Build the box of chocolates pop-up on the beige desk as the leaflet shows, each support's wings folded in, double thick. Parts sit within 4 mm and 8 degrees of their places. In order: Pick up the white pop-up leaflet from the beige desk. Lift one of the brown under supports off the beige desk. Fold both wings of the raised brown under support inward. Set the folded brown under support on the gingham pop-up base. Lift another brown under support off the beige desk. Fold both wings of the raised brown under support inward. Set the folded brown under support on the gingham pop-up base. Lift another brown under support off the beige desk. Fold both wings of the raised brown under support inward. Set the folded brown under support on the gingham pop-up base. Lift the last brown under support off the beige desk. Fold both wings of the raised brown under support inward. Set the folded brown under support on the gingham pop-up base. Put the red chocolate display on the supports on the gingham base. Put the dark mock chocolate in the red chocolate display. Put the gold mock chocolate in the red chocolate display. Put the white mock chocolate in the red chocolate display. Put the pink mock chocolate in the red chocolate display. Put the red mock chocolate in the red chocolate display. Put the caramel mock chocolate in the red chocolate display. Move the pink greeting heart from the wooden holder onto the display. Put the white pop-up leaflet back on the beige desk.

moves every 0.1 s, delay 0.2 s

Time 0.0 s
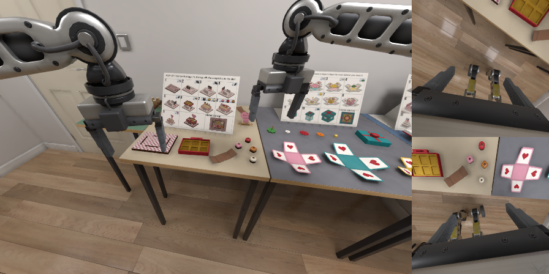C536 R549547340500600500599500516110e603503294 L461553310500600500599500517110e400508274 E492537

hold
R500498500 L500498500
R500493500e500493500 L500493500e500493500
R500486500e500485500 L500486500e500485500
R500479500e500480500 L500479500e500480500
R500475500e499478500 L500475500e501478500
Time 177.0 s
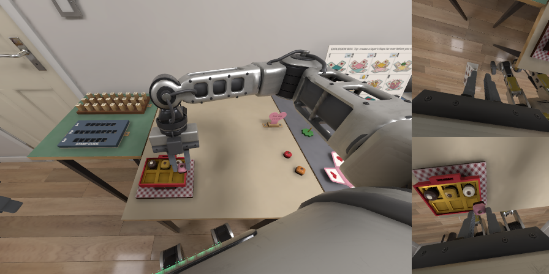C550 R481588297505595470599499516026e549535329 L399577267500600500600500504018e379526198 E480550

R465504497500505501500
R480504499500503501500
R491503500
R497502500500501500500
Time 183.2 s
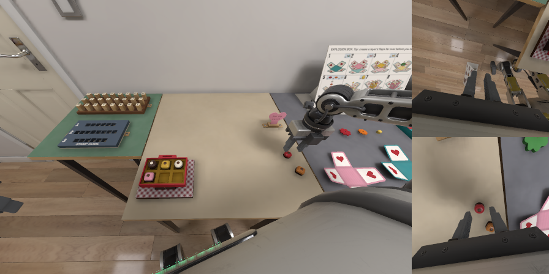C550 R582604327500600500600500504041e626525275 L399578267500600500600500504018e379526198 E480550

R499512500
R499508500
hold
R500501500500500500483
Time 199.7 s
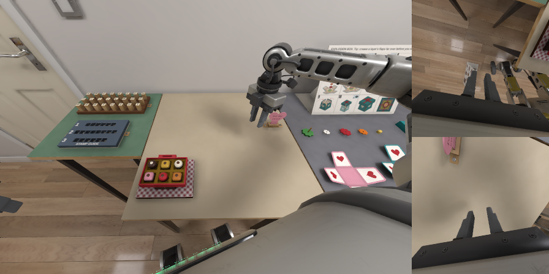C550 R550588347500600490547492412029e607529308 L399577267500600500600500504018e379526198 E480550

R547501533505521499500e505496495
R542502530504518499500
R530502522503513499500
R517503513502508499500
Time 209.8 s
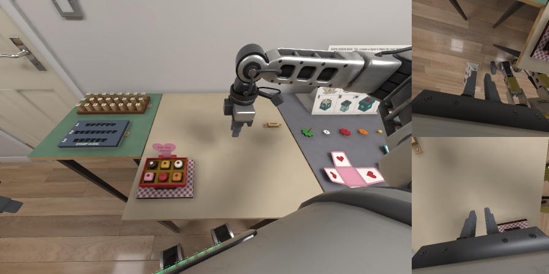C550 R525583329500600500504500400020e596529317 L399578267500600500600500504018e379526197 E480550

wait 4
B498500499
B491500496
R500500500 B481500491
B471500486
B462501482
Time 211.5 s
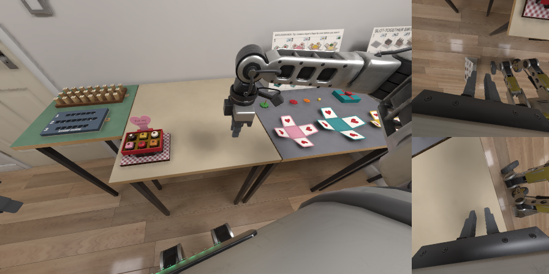C550 R525584329500600500504500400020e599529312 L399578267500600500600500504018e380526196 E480550

B435502469
B440502471
B445502474
B451501477
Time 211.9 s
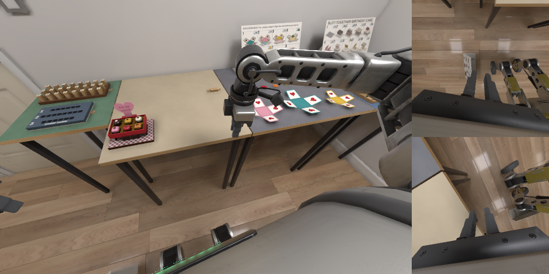C550 R525584329500600500504500400020e596529317 L399578267500600500600500504018e378526198 E480550

B459501480
B467500484
R499500501 B476500489
L500500500 B486500494
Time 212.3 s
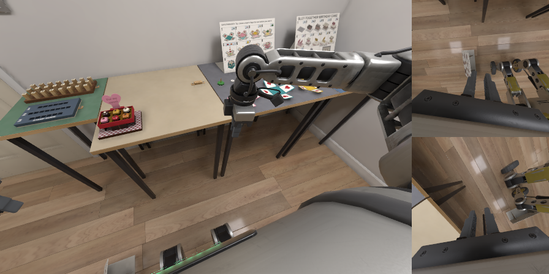C549 R525583329500600500504500400020e597529315 L399578267500600500600500504018e379526197 E480550

hold
hold
hold
hold
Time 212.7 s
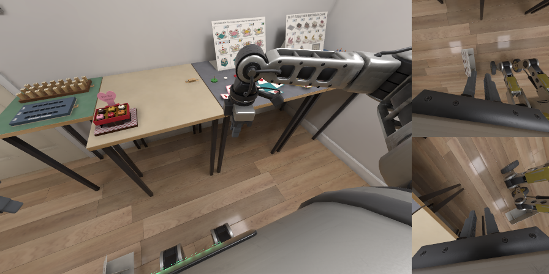C549 R525583329500600500504500400020e596529317 L399578267500600500600500504018e379526198 E480550

hold
hold
R508499499 L499503500500496501532
R518499496 L497507499499491502500
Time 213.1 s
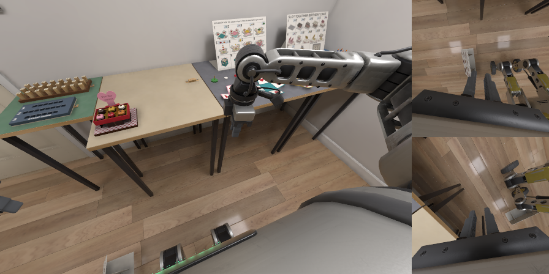C550 R525583329500600500504500400020e596529317 L399578267500600500600500504018e379526197 E480550

R533498493 L495513498498485503500
R545496492 L493519498498478503500
R552494493 L492524497498472505500
R554492495 L490527497497468506500
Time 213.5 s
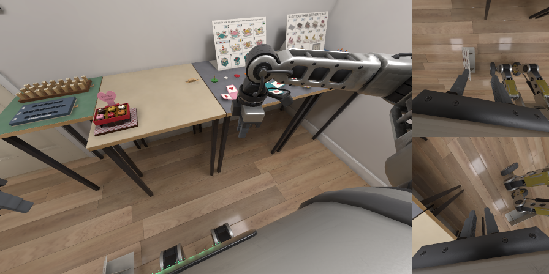C550 R536583327500600500504500400020e608528307 L398582266497600498598503521050e378527198 E480550

R554490499500500500500 L490528497497467506500
R554487503 L490528496497466506500
R552487504 L490528496498466506500
R548487504 L490528496498467506500
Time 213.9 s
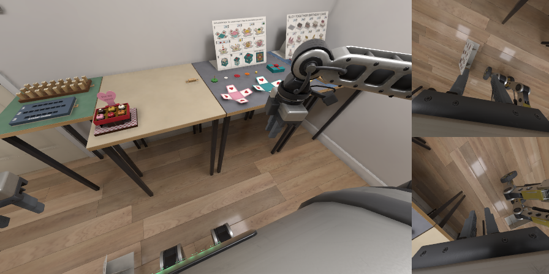C550 R556579326500600500504500400020e619526292 L394592265492599492581511558050e378528201 E480550

R537490503 L490528496498467507500
R524494502 L490528496498467508500
R511498502 L490528497499467509500
R503499501 L490528497500467510500e500506514
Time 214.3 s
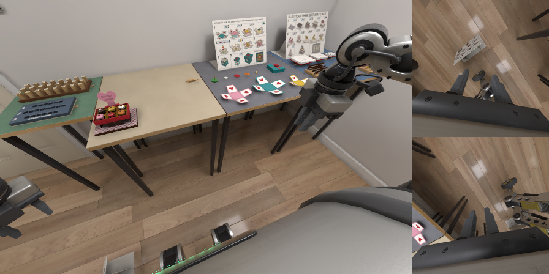C550 R577574329500600500504500400020e626524275 L389606263489598482535521591050e377533207 E480550

R500500500 L490528497501468512500
L490527497501468513500
L490527496501468513500
L490527497501468513500
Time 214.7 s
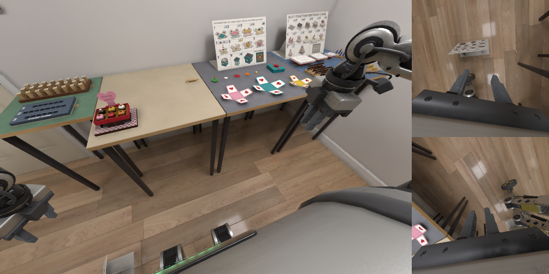C550 R579574329500600500504500400020e626524275 L385618261484595474485523596050e377536213 E480550

L491527496501468513500
L491528495501469513500
L493528489501470513500
L495529482501472512500
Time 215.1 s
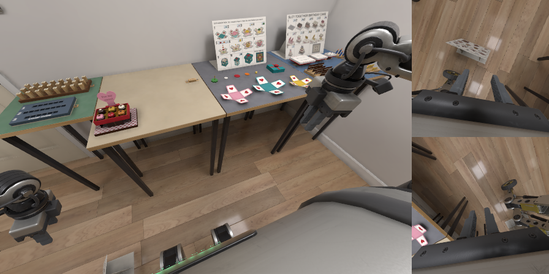C550 R579574329500600500504500400020e626524275 L381629260480592467443517581050e378541218 E480550

L499530473502475512500
L501531464502477513500
L504532457503479513500
L505533453503480513500
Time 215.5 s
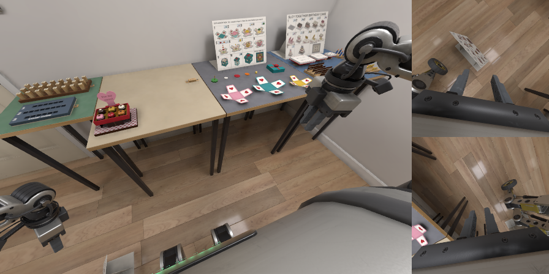C550 R579574329500600500504500400020e626524275 L379642252479589459414503550050e380547220 E480550

L506533451502480513500e503511491
L506532452502480513500
L507532452503480513500
L507533451503480513500
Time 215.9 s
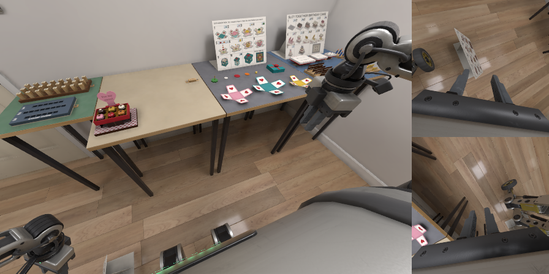C550 R579573329500600500504500400020e626524275 L382656232475585454404483521050e381552215 E480550

L506533451502481513500
L506532452502481512500
L506529457503483511500
L505524464502485510500
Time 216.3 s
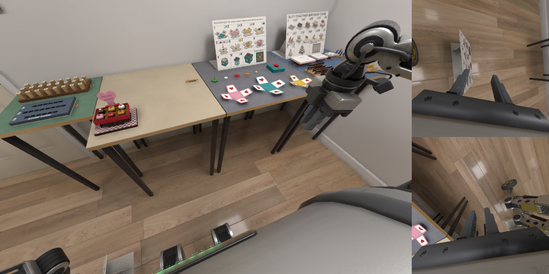C550 R579573329500600500504500400020e626524275 L385670211473582449407464492050e385560212 E480550

L504517475501489507500
L503511484501493504500
L501505492501497502500
hold
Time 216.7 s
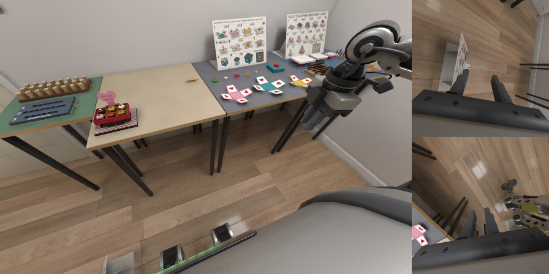C550 R579573329500600500504500400020e626524275 L388681195473579445418451471050e390569209 E480550

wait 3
L500500501
hold
L500500501
hold
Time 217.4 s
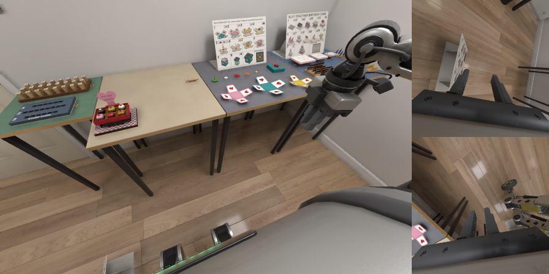C550 R579573329500600500504500400020e626524275 L388682193473579445419451469050e391569209 E480550

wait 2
R500501500 L500501500
R500504500e500507500 L500504500e500504503
R500509500e500512500 L500509500e500509503
R500513500e500515500 L500513500e500514501
R500518500e500517500 L500518499e500518500
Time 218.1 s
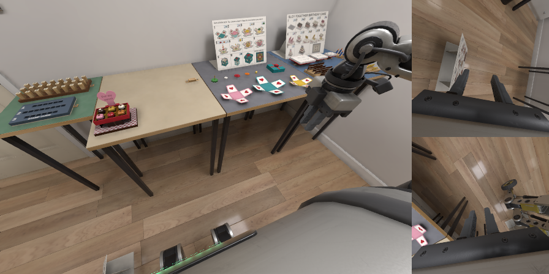C550 R579574329500600500504500400020e626525275 L388682194473579445419451469050e391569209 E480550

R500522500e500520500 L500522500e501522500
R500526500e500521500 L500525500e503525501
R500523500e500520500 L500523500e502523501
R500521500e500519500 L500522500e501522501
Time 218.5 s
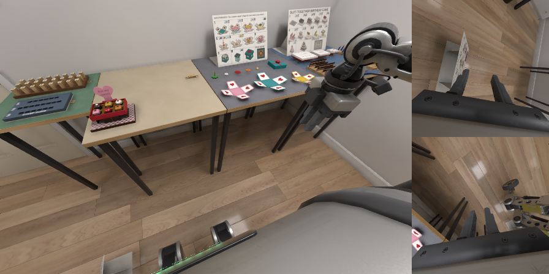C550 R579574329500600500504500400020e626525275 L388683194473579445419451469050e391570210 E480550

R500520500e500520500 L500521500e500521500
R500521500e500521500 L500520500e500521500
R500519500e500520500 L500519500e499519499
R500520500e500520500 L499520500e499520500
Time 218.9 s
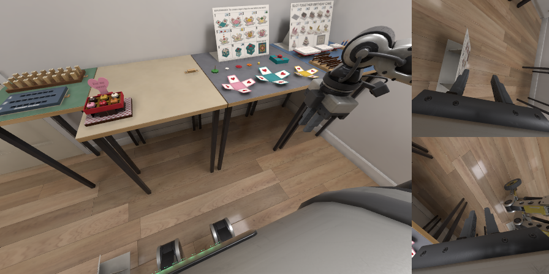C550 R579575329500600500504500400020e626526275 L388684194473579445419451469050e392572210 E480550

R500521500e500522500 L500521500e500521500
R500520500e500521500 L500520500e500521500
R500519500e500520500 L500519500e500520500
R500519500e500520500 L500519500e499519500
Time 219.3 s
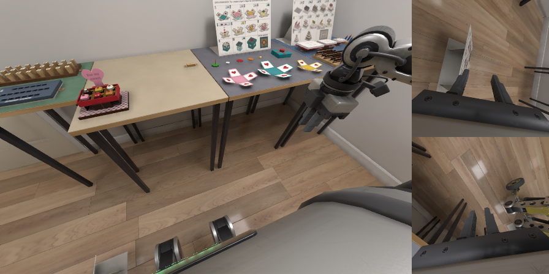C550 R579575329500600500504500400020e626526275 L388684194473579445419451469050e392572210 E480550

R500520500e500521500 L500520500e500520500
R500520500e500520500 L500520500e500520500
R500520500e500519500 L500520500e500521500
R500521500e500520500 L500521500e500521500
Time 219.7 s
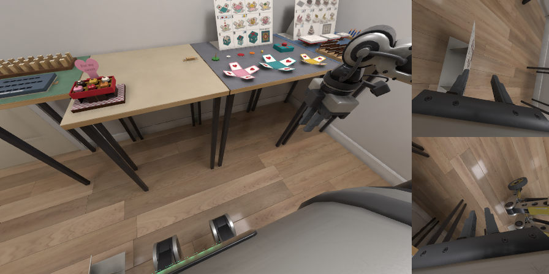C550 R579575329500600500504500400020e626525275 L388684194473579445419451469050e391570210 E480550

R500521500e500521500 L500521500e500521500
R500520500e500521500 L500520500e500520500
R500519500e500520500 L500519500e500519500
R500519500e500519500 L500519500e500520500
